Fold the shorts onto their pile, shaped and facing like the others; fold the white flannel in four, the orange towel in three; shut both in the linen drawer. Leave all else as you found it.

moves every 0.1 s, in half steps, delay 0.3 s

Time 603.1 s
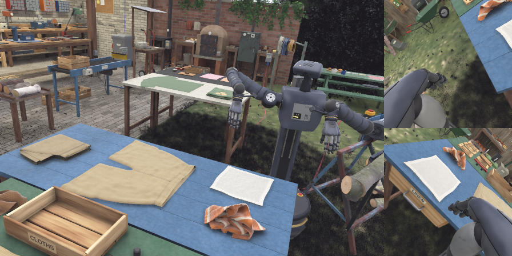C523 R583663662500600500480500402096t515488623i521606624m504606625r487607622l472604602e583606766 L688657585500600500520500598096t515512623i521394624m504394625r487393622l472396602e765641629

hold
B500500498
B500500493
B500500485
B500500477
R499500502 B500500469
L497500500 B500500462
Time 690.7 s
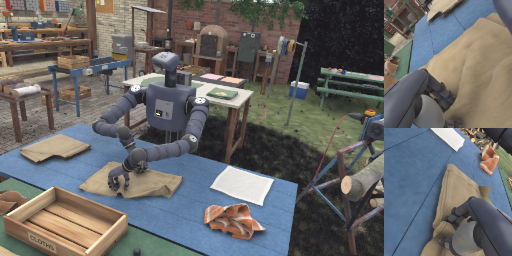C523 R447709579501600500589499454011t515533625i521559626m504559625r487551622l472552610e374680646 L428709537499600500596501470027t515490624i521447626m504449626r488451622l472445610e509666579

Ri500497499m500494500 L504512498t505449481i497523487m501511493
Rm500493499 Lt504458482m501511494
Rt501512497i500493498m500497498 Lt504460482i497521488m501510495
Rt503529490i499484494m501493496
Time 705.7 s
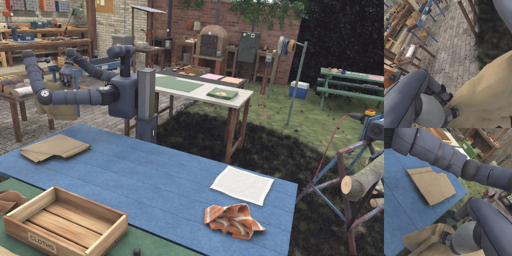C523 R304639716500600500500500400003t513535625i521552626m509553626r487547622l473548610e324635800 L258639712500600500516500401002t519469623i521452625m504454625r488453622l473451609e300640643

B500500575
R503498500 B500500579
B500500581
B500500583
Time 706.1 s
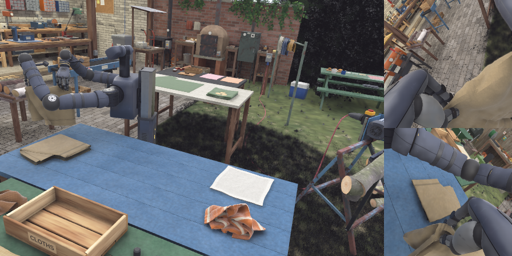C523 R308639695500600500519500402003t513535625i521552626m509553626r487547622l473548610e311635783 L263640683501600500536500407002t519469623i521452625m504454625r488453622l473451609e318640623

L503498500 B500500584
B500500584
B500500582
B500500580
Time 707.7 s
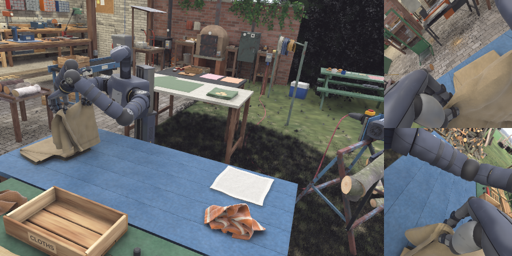C523 R363639633500600500586500448003t516535625i521553626m509553626r488545621l473548610e301635693 L343639591500600500593500464002t519468623i521451625m504454625r488453622l473451609e425640592

hold
hold
hold
R502498501
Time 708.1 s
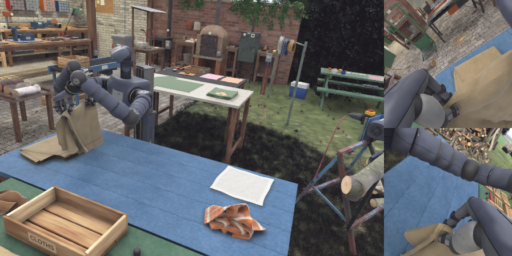C523 R369639630500600500588500453003t516535625i521553626m509553626r488545621l473548610e303635688 L350639588500600500595500469001t520468623i521451625m504454625r488453622l473451609e431640593

hold
L499500502
hold
hold
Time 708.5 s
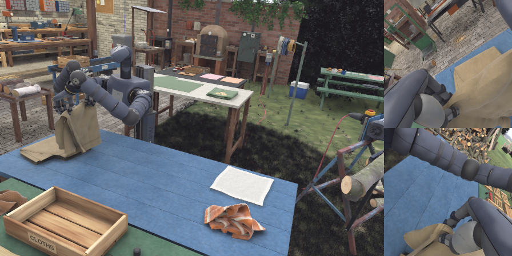C523 R368639630500600500588500453003t516535625i521553626m509553626r488545621l473548610e303635688 L350639588500600500595500469001t520468623i521451625m504454625r488453622l473451609e431640593

hold
hold
R500508500 L500508500
R498518499e489500509 L498518499500498500500
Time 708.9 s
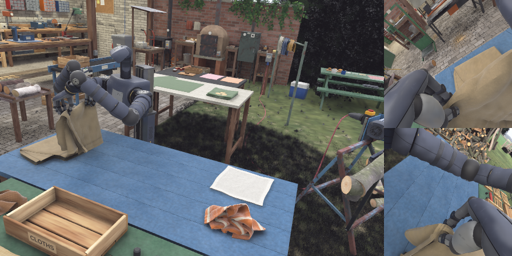C523 R368639631500600500588500453003t516535625i521553626m509553626r488545621l473548610e303635688 L350639588500600500595500469001t520468623i521450625m504454625r488453622l473451609e431640593

R495528497e483498515 L498528496
R495534497e489508509 L495534497500498500500
R495540497e490520508 L494540498500496500500
R495540497500498500500e493528503 L493542500500496500500
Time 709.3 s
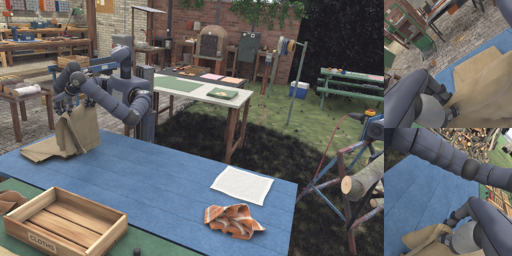C523 R368641630500600500588500453003t516535625i521553626m509553626r488545621l473548610e302636689 L349641588500600500595500469001t520468623i521450625m504454625r488453622l473451609e431641593

R494538498e491528506 L493538500499496502500
R493540503e492528509 L492540501e503516500
R487538505e488526511 L487538505500498500500e499524502
R483536507e485524514 L482534509e496520502
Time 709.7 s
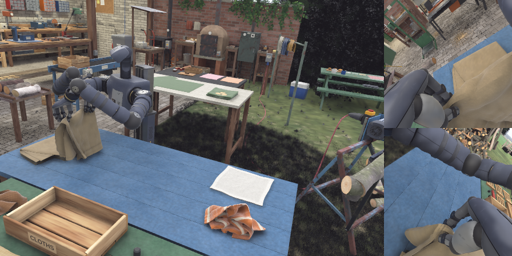C523 R367649629500600500588500453003t516535625i521553626m509553626r488545621l473548610e300639691 L348650587500600500596500472001t520468623i521450625m504454625r488453622l473451609e434645593

R478536511e481526521 L476534513
R471532514 L471530514
R467524516501500498500 L467524516498500499500
R465518515500500497500 L465518515
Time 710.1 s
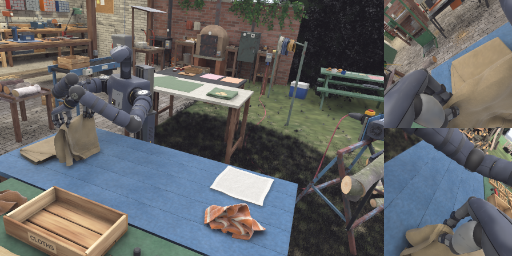C523 R365658630500600500589500454003t516535625i521553626m509553626r488545621l473548610e297645693 L345658588500600500596500473001t520468623i521450625m504454625r488453622l473451609e434650593

R464512516 L464514516498500496500
R460510519498500496500 L461510517498500496500
R459508520499498494500 L459506520498500496500
R457506519499500494500e483528532 L459506520498500496500
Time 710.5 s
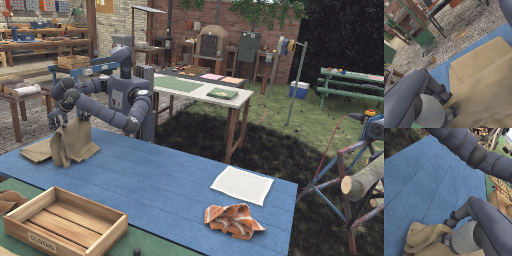C523 R358664633501600500589499454003t516535625i521553626m509553626r488545621l473548610e292650699 L339664591501600500596499473001t520468623i521450625m504454625r488453622l473451609e429652594

R457504519498500496500 L457506519498500496500
R459508520498500496500 L457506519498500496500
R460508519498500496500 L459508520498500496500
R460508519498500496500 L460508519496498495500
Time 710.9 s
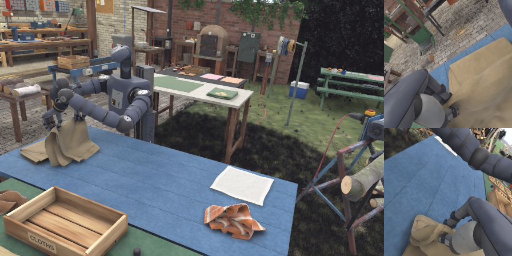C523 R350666636504600498589496454003t516535625i521553626m509553626r488545621l473548610e288655706 L331666595504600498596496473001t520468623i521450625m504454625r488453622l473451609e421652595

R461512517499500494500 L463512518496500495500
R464516516499500494500 L465514515496500495500
R465518515498500496500 L465516515498500496500
R465520515498500496500 L464520516499500494500
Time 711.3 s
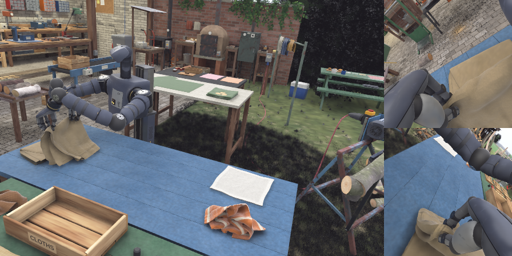C523 R340668641508600496588492454003t516535625i521553626m509553626r488545621l473548610e284659713 L321668599508600497596492474001t520468623i521451625m504454625r488453622l473451609e411650597

R467524516497500493500 L466524518497500493500
R467526516497500493500 L467524516496500495500
R467526516498500496500 L468528514496500495500
R468528514498500496500 L468528514498500496500
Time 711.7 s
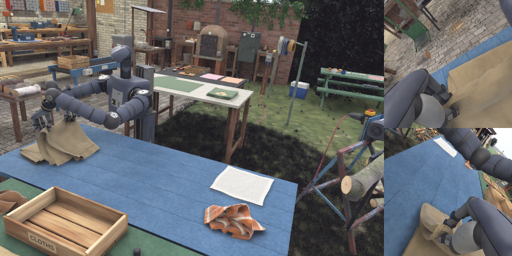C523 R333672644511599495588488454003t516535625i521553626m509553626r488545621l473548610e282663720 L314672602512599495596487474001t520468623i521451625m504454625r488453622l473451609e403650600

R472528512498500496500 L471528514498500496500
R475526512498500496500 L475526512498500496500
R480522511498500496500 L482522509498500496500
R485516507498500496500 L488516506
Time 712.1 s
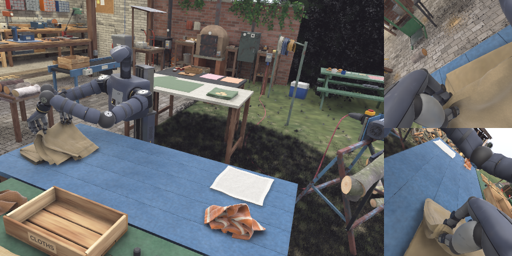C523 R326678647516599493587483454003t516535625i521553626m509553626r488545621l473548610e281668727 L307678605516598493595483474001t520468623i521450625m504454625r488453622l473451609e396651603

R493508503 L492508504
hold
hold
hold
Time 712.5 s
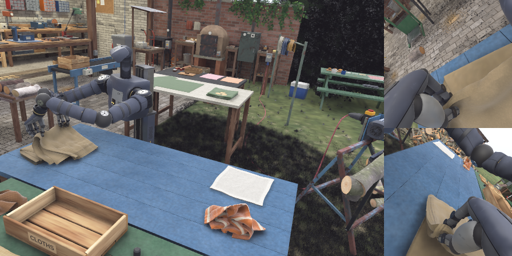C523 R322683649519598492587479454003t516535625i521553626m509553626r488545621l473548610e280672732 L302683607519598491594480474001t520468623i521450625m504454625r488453622l473451609e391651606

hold
R499500502
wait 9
R496504502 L496504502500500497500
R492508504500500497500 L492508504
R488514506499500494500 L487512508500500497500
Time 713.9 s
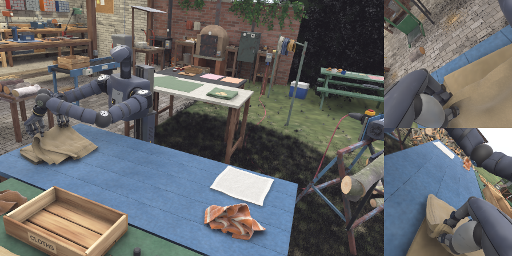C523 R321683649519598492587479455003t516535625i521553626m509553626r488545621l473548610e280672732 L302683607518598491594480474001t520468623i521450625m504454625r488453622l473451609e391652606

R484516509497500493500 L483516510498500496500
R482520509496500495500 L480520511498498496500
R480522511497500493500 L478520511498498496500
R480522511496500492500 L476522513497500493500
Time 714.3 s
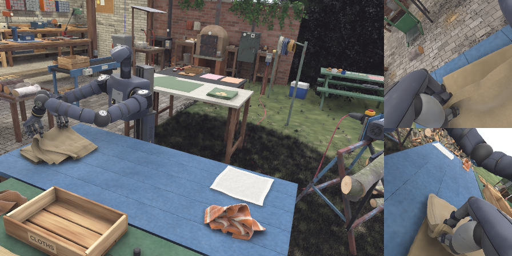C523 R320685650521597491586477455003t516535625i521553626m509553626r488545621l473548610e281673734 L300685608520597491594478474001t520468623i521451625m504454625r488453622l473451609e389652608

R478520511496500492500 L476522513
R478520511497500493500 L476520513498500496500
R479522512497500493500 L478520511498500496500
R479522512497500493500 L476520513498500496500
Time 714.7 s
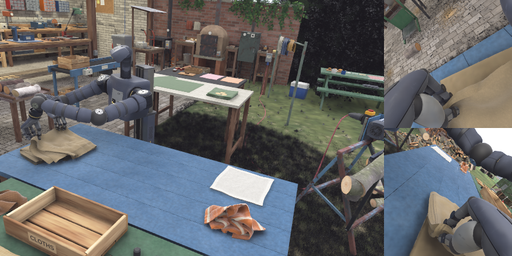C523 R316690652527596488585471455003t516535625i521553626m509553626r488545621l473548610e281677738 L295690610524596490593474475001t520468623i521451625m504454625r488453622l473451609e383652612

R478520511497500493500 L476520513498500496500
R478518511496500492500 L475520514496500495500e469484530
R478520514496500492500e500506517 L476518513496500495500e468478529
R479518512497500493500 L478516511498500496500e469484534
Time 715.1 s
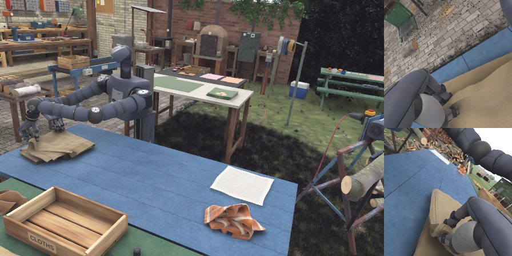C523 R312694654531594487583466456003t516536625i521553626m509553626r488545621l473548610e282680742 L291694612527596489592471475001t520468623i521451625m504454625r488453622l473451609e377652618

R480514511497500493500 L480514511500500497500e469488534
R484514509 L484512509500500497500e476488532
R488510506500500497500 L488508506
R492504504
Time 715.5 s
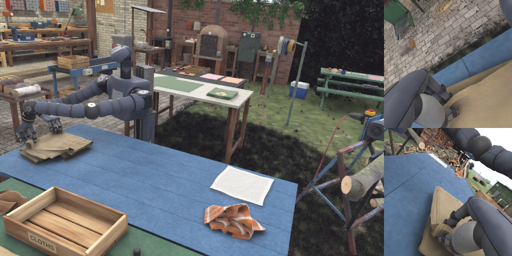C523 R307698656537592484581460457003t516536625i521553626m509553626r488545621l473548610e282681746 L286698615531594487591467475001t520468623i521451625m504454625r488453622l473451609e371648625

hold
R500502500500500500500
hold
hold
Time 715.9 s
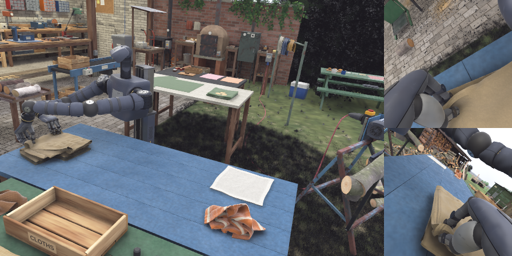C523 R304700658539591483580458457003t516536625i521553626m509553626r488545621l473548610e283682747 L284700616532594486591466476001t520468623i521450625m504454625r488453622l473451609e367647630

R497500500t505542477i498475488m496487493r501498498l499502500 L496500502t501464483i497523488m501510494r500498500l499498501
R496498502t502524489i499492496m496497497r500508501l497510501 L494500501500498503500t498479492i499506497m500497498r499489501l497491502
R495496504t500497498i500511499m497512499r499520502l498522501 L493498503502500504500t496502499i500484501m499477502r499479501l498479502
R493496503500500503500t499482500i500519500m498520500r499528501l500524500 L494498501502500504500t495514501i500476500m500477500r499476501l500474500
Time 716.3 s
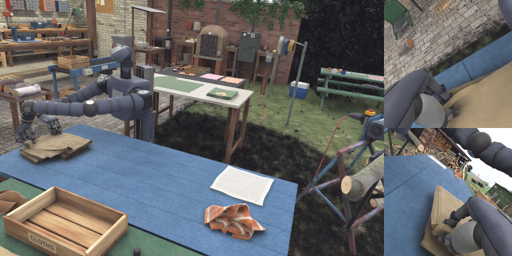C523 R305700658539591483580458458003t516536625i521553626m509553626r488545621l473548610e283682747 L284700616532594486591466476001t520468623i521450625m504454625r488453622l473451609e367647630

R493496503t499478500i500520499m499519499r500523500l501516499 L493496503503500507500t496518502i499478499m500481499r501485499l502482499
R493496503500500503500t499481500i500516498m499513499r501512499l501508499 L493496503503500507500t498515502i499484499m500488499r501491498e511496488
R493496503t500493500i500506499m500505500r501505499l501505499 L495496504503500507500t500505500i500494499r501495499l501496499e509494487
R492496504500500503500t500500501i500501500 L495496504503500507500i500499500m500497500
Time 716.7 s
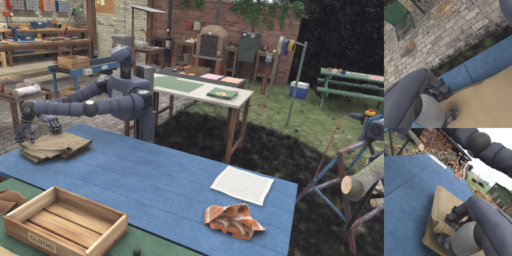C523 R303699658538591484581459458024t516528624i521567626m504568626r487568622l471571610e282682747 L282700617529595488592468475026t516474623i521433626m504433626r487431623l471429611e367647630

R492496504t500502501i500498501m500499501r500501500 L493496503503500507500t500499500
R492496504502500501500t500502500m500499500 L493496503503500507500i500501500
R493496503503500502500 L493496503503500507500
R493496503 L493498503504500505500
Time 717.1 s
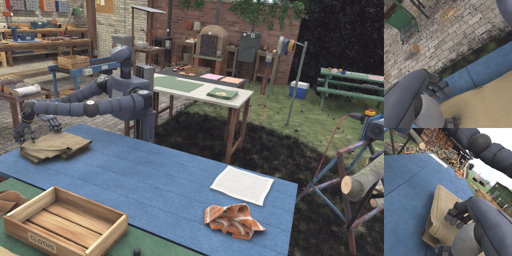C523 R302699659537592484581460457045t515516624i521577625m504576625r488576621l472577609e282681748 L281699618525596489593473475044t515482624i521423625m504424625r488425622l472423609e368646627

R494496501500500503500 L496498502502500504500
R496498502
R499498502
L500500500
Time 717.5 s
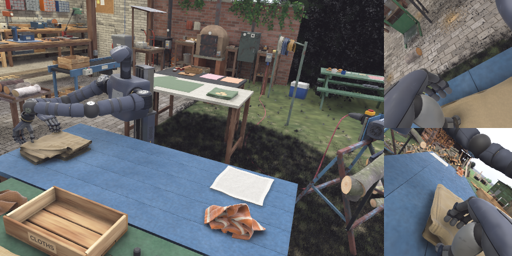C523 R300698660535592485582462457042t515518624i521575626m504575625r488576622l472577609e281680747 L279698618520598492594478474043t515482624i521424625m504425625r488425622l472422609e369647626

hold
hold
R489498505502500504500 L489498505503498507500
R477496508503500507500 L479496510505496513500e501496496
R469490513505500511500 L475490512509496518500e508496489
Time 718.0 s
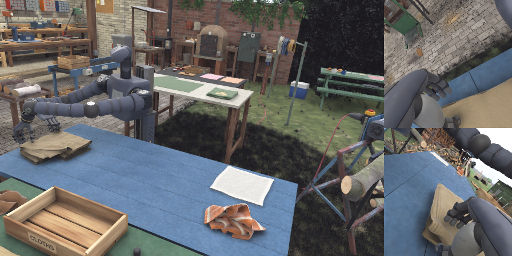C523 R300698660534593485582463457042t515518624i521575626m504575625r488576622l472577609e281679748 L279698618520598491594479474043t515482624i521424625m504425625r488425622l472422609e369647626

R471484514507500515500 L478482511510494521500
R479466512507506517500 L489466509507492517500
R490452510510512517500 L504450505504490512500
R497440508510514517500 L515438506503488509500
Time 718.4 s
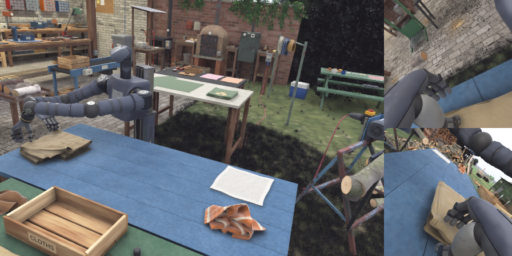C523 R295697661530594487584467456042t515518624i521575626m504575625r488576622l472577609e280677748 L275697620512599495596488476043t515482624i521424625m504425625r488425622l472422609e370647625

R501438508511514515500 L523436506503488507500
R504446508509516511500 L527446504502488504500
R507456507505516506500 L528456502502488501500
R506462509502516504500e493478517 L532462503500488500500
